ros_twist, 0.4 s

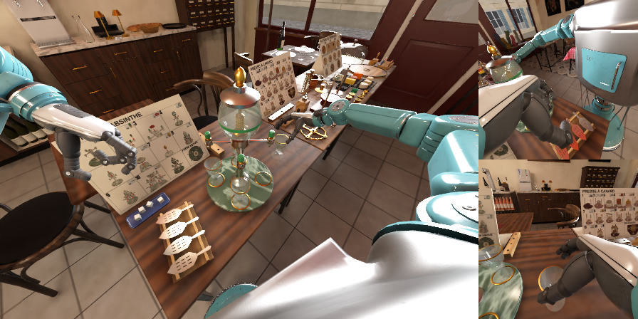R 552 -453 135, 11 63 -76, 98 -18 -1, 86, tips 15 -4 124, 24 97 125, 6 97 125. L 420 105 327, -46 13 -88, 26 97 1, 34, tips 15 -13 111, 16 -81 111, 6 -43 74. Base. Camera 149 -36 574, 60 -30 -74, -45 -89 0

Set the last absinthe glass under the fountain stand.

right_twist: {linear: {x: -0.001, y: 0.000, z: -0.004}, angular: {x: -0.02, y: -0.01, z: 0.00}}
right_gripper: {position: 0.086}
right_thumb: {thumb_x: 0.000, thumb_y: 0.000, thumb_z: 0.000}
right_index: {index_x: 0.000, index_y: 0.000, index_z: 0.000}
right_middle: {middle_x: 0.000, middle_y: 0.000, middle_z: 0.000}
left_twist: {linear: {x: 0.000, y: 0.000, z: 0.000}, angular: {x: 0.00, y: 0.00, z: 0.00}}
left_gripper: {position: 0.034}
left_thumb: {thumb_x: 0.000, thumb_y: 0.000, thumb_z: 0.000}
left_index: {index_x: 0.000, index_y: 0.000, index_z: 0.000}
left_middle: {middle_x: 0.000, middle_y: 0.000, middle_z: 0.000}
cmd_vel: {linear: {x: 0.000, y: 0.000}, angular: {z: 0.000}}
